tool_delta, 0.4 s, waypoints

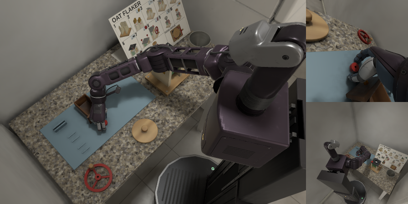R -209 974 457, 0 100 0, -7 0 -100, 42, tips 13 12 104, 20 66 105, 5 67 105, -9 34 55, -18 33 50. Base. Camera 1001, 0 87 50, 100 0 0

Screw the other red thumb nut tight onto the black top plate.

R500500502500500500491t500505500i500495500m500495500r500500500l500500500 B500500500
